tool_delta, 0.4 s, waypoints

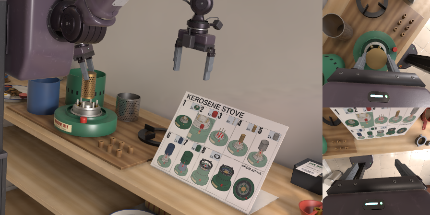R 130 304 1404, 0 100 0, 73 0 -69, 110. L -237 470 1858, 33 94 -8, -23 0 -97, 55. Base. Camera 703, 4 29 96, 99 -12 0

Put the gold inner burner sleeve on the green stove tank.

R500500500 L494500518500501500490 B500500500
